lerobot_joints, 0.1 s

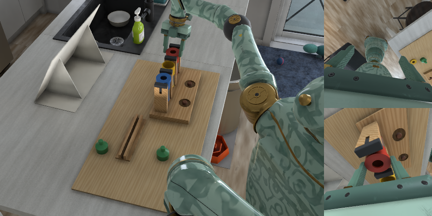R joints 68 115 -86 48 -87 106 -147, 78 -777 1086, 19 17 -97, -68 73 -1, 58. L joints 135 15 -101 81 -93 119 -156, 435 51 1297, 0 0 -100, 0 -100 0, 110. Torso joints 381. Base. Camera 599 311 1983, -28 -64 -71, -92 40 0
{"right_j1.pos": 67.6, "right_j2.pos": 115.2, "right_j3.pos": -85.9, "right_j4.pos": 47.6, "right_j5.pos": -87.2, "right_j6.pos": 106.5, "right_j7.pos": -146.7, "right_grip.pos": 52, "left_j1.pos": 134.9, "left_j2.pos": 15.2, "left_j3.pos": -100.8, "left_j4.pos": 81.2, "left_j5.pos": -92.7, "left_j6.pos": 119.2, "left_j7.pos": -155.8, "left_grip.pos": 100, "t1.pos": 381.0, "forward.pos": 0.0, "left.pos": 0.0, "turn_left.pos": 0.0}

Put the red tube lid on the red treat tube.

{"right_j1.pos": 66.9, "right_j2.pos": 115.1, "right_j3.pos": -85.5, "right_j4.pos": 47.7, "right_j5.pos": -87.4, "right_j6.pos": 106.8, "right_j7.pos": -146.6, "right_grip.pos": 41, "left_j1.pos": 135.0, "left_j2.pos": 15.1, "left_j3.pos": -100.8, "left_j4.pos": 81.1, "left_j5.pos": -92.7, "left_j6.pos": 119.3, "left_j7.pos": -155.9, "left_grip.pos": 100, "t1.pos": 380.5, "forward.pos": 0.1, "left.pos": 0.1, "turn_left.pos": 0.0}
